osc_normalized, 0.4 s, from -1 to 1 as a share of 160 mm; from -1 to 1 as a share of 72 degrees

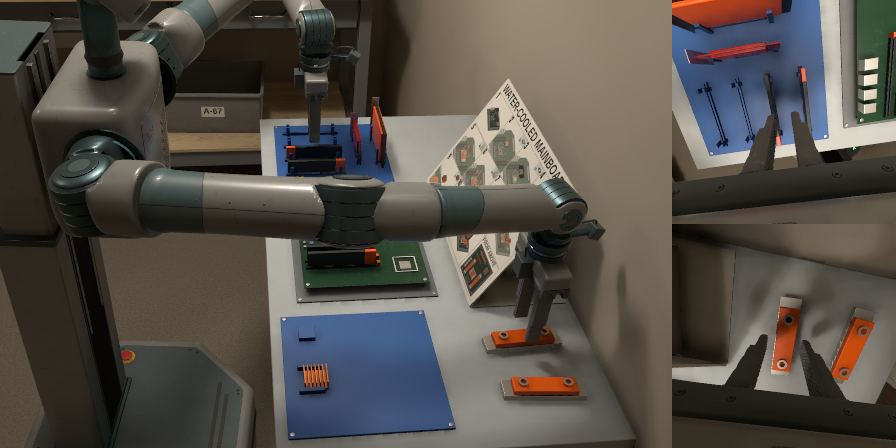R 813 -265 901, 0 0 -100, 15 -99 0, 50. L 419 289 941, 0 -1 -100, 10 -100 1, 23. Base. Camera 444 -1229 1863, 2 79 -61, 100 0 4

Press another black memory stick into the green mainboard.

[0.001, 0.001, -0.001, 0.000, 0.000, 0.000, 0.22, -0.003, 0.046, -0.084, 0.000, 0.000, 0.000, 0.65, 0.000, 0.000, 0.000]
